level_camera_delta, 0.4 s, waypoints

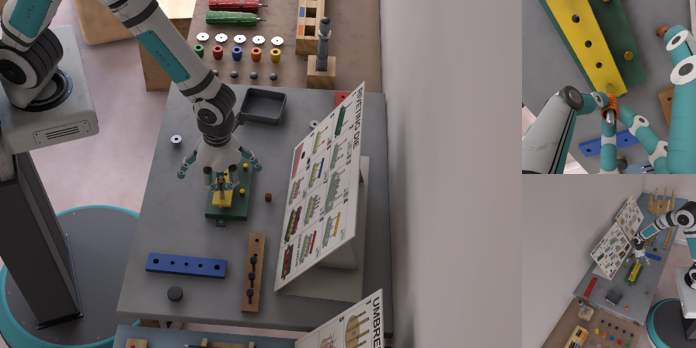R -97 1233 953, 0 100 0, 12 0 -99, 16, tips 0 -15 146, 89 -29 145, 10 13 147, -9 12 146, -88 -29 145. Base. Camera 1346, 0 79 62, 100 0 0

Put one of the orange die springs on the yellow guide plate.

R501536500500500500485t500509495i500500500m494492495r506494496l499500500
